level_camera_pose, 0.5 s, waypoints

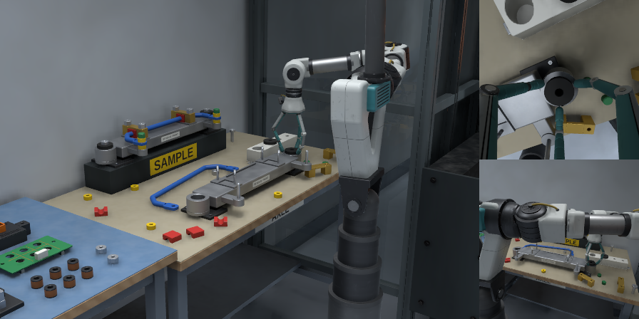R 197 755 2363, 0 100 0, 100 0 1, 58, tips 0 -36 198, 31 18 199, -29 18 199. Base. Camera 1648, 0 32 95, 100 0 0
R549689841500600500600500501058t500500500i500500500m500500500 B500500500

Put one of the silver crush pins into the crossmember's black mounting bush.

R549685841500600500600500501060t500500502i499500501m499499501
